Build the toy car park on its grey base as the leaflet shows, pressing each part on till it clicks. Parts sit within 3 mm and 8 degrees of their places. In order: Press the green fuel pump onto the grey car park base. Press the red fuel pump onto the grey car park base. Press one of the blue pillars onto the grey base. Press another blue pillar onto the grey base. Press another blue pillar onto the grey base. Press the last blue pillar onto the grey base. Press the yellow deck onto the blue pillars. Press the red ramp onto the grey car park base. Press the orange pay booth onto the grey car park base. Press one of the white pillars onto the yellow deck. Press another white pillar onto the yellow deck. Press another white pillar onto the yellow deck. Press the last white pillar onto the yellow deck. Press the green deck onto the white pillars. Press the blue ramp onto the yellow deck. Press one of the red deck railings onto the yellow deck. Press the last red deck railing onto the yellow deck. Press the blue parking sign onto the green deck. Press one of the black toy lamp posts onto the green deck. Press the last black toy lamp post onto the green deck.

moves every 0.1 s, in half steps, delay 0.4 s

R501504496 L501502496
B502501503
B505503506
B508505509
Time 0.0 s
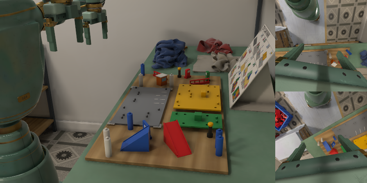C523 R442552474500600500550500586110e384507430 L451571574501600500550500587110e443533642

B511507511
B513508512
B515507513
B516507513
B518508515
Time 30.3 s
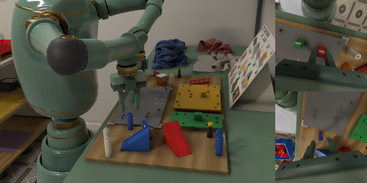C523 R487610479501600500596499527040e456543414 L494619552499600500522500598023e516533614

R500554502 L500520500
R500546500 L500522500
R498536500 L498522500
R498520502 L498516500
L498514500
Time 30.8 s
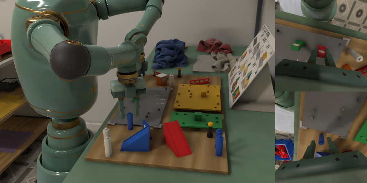C523 R487618479500600499597501526040e457546415 L494622553500600500522500598023e516534614

L498508500
L498502500
hold
hold
hold
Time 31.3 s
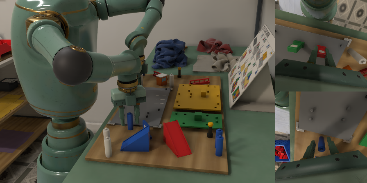C523 R486624479500600499597500526040e458550416 L494624553500600500522500598023e517536613

hold
hold
hold
R500502500500500500460 L498502500500500500517
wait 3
R498500500 L500500500
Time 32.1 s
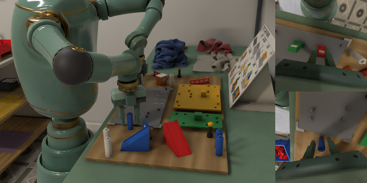C523 R486624479500600499597500526040e458550416 L494624553500600500522500598023e517536613

R500486502 L500482500
R503470505 L502458502
R516464525 L510440510500504500500
R529468552500498500500 L521430520500508500500
R545476577 L538436536500514500500
R554484593 L551450552502522500500
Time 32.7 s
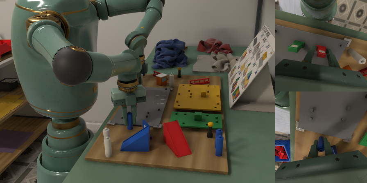C523 R487623479500600499597500526019e458549416 L494622552500600500522500598040e517535613

R556490602 L560466572500534500500
R554494606502498498500 L561482589500544500500
R551496607 L550494603502552500500
R551498607500498498500 L536504611502558500500
R549498607500498498500 L515508615500560500500
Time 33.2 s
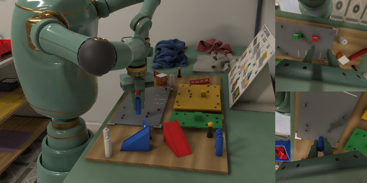C523 R496615494499600499596501527019e474547427 L501606560501600500532500595040e512523627

R549496609 L496510617500560500500
R547496608 L476512616502556498500
R545498608502498498500 L461512611502552498500
R543500608 L453514599502542500500
R541502607 L449518588502534500500
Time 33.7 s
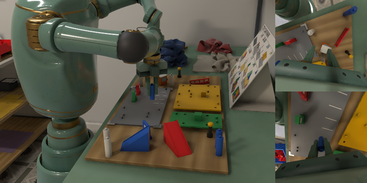C523 R509614522499600499596501528019e493548454 L513603587500600499572501569040e497530656

R533506594 L458524563502522500500
R526512576 L470526539502512500500
R518522546 L485518517502506500500
R510530522 L493508505
R505524505500498498500
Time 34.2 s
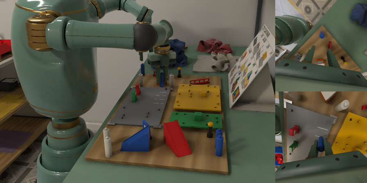C523 R521613551499600499596501529019e500548483 L504606614501600499595500533040e468541678

R502510500
hold
hold
L500502500
hold
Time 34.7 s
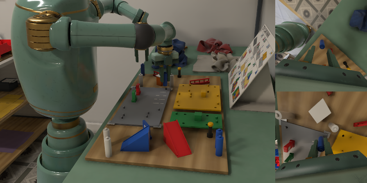C523 R525618563500600499595500530019e499551497 L500610620500600499596500527040e460544680

hold
R500502498
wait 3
R500506498 L502520502
R501512496e500514500 L503538505
R500518498 L501550504
R500520500 L500554502
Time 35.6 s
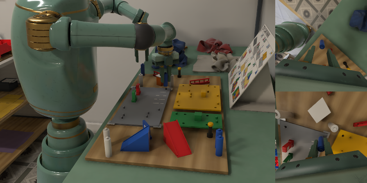C523 R525618563500600499595500530019e499551497 L500610620500600500596500527040e460544680

R500524500 L498548500
R498528500 L500536500
R498520500 L500518500
L500508500
R498512498
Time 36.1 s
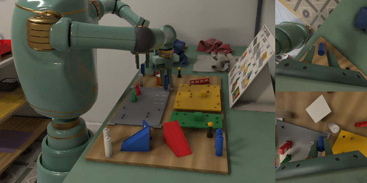C523 R525621563500600499595500530019e499554497 L500621621500600500596500527040e462545680

R498504498
R498502498
hold
hold
hold
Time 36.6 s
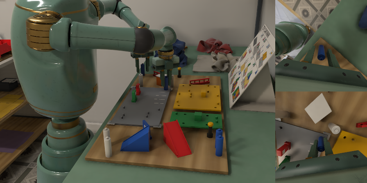C523 R525622563500600499595500530019e498555497 L500624621500600499596500527040e464545679

R498502500500500500521 L498500500500500500460
hold
R498500500
hold
R500496498 L500500498
R500478498 L500486498
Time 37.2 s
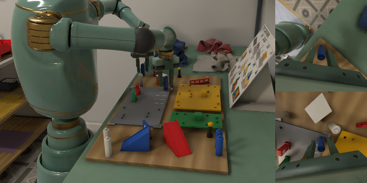C523 R525622562500600499595500530039e498555497 L500624621500600499596500527035e463545679

R501456496 L505470493
R501438484500502500500 L515460476
R506432467500504500500 L527458454
R513442441500508502500 L533458431
R517456420500512502500 L534458415500498500500e597462449
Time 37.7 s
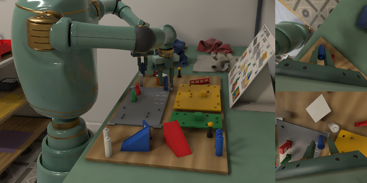C523 R525619562500600499595500530040e499553496 L500621620500600499596500527019e463545679

R521474400500516500500 L522460404e600454433
R523488388500520500500 L506462401500498498500e590460429
R526498383500522500500 L486466402500498500500e579464427
R526502381498524502500e480504411 L469472405e572462420
R524506380498524502500 L451484412498498500500e562468420
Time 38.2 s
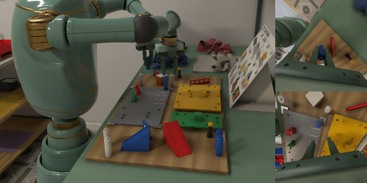C523 R528605551500600500597500525040e500543484 L507611607500600500596500527019e479539672

R524508380500524500500 L443498422
R528502383500524498500 L442516438
R524504382498524500500 L447534456
R526504383498526500500 L462548473498498502500
R526506383500526500500 L476558485
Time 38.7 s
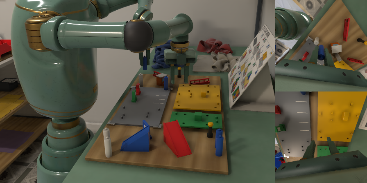C523 R536603517500600500600500503040e496543460 L501602579501600500596499529019e501529651

R526506385500524500500 L489554494
R526506383498524500500 L496542499
R526504383498524500500 L498524500
R526504383500522500500
R526506383500522500500
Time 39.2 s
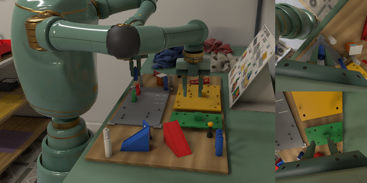C523 R543604485500600500598500479040e487542442 L491613570500600500595500530019e510533636

R524508384498522500500
R522512394498518500500
R521516408498514500500
R514522435498508500500
R509524465498504498500
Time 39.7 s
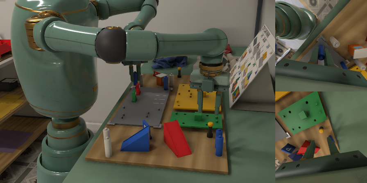C523 R550605454500600500591500459040e481543434 L491617570501600499595500530019e511538635

R505518487
R501506496
R500502500500500500500
hold
hold
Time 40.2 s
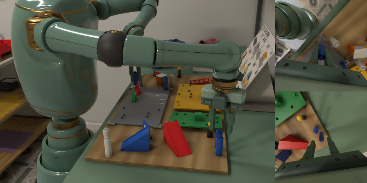C523 R554610436500600500587500451040e482545435 L491617570501600499595500530019e511538635

hold
hold
R498500502
R499500504
R500500502
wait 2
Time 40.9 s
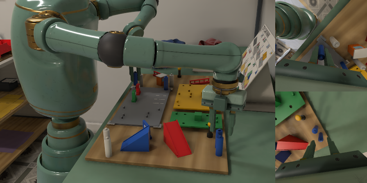C523 R554610436500600500587500451040e482546435 L491617570501600499595500530019e511538635

R494518497 L500506500
R493536495 L500512500
R494550497 L500518500
R498552500 L500520500
R498546502 L500524502
R500536500 L498532502
